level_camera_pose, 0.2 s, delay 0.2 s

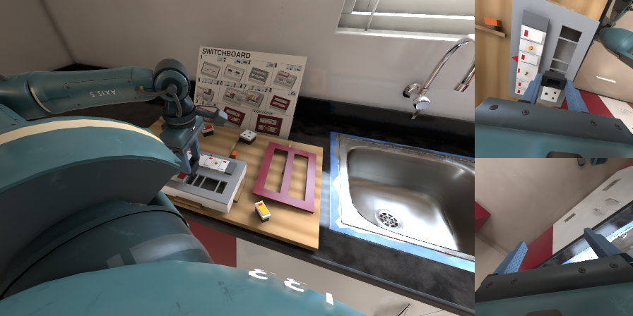R 635 167 -241, 0 100 0, -68 0 74, 110. L -119 347 354, 0 100 0, -27 1 -96, 44. Base. Head 47 43. Camera 469, 0 69 73, 100 0 0
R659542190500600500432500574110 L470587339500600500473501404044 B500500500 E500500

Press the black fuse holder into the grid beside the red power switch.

L468588337500600500466500406033 E499500
